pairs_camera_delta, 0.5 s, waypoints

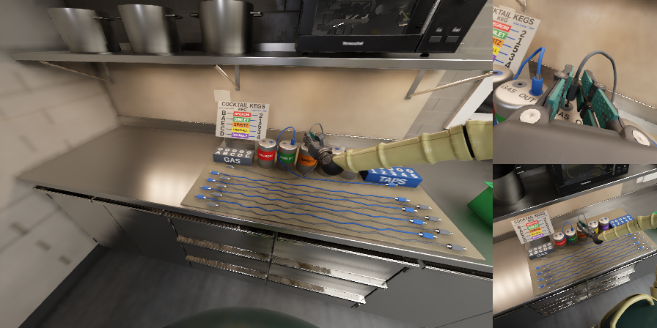R 319 -134 833, -10 -59 80, 100 -5 9, 18. Base. Camera 603, 0 -80 -60

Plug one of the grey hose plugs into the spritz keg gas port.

position x=+0 y=+13 z=+10 rotation rx=+0.1 ry=+0.0 rz=-0.2 grip=-18 | base forward=+0 left=+0 turn_left=+0.0
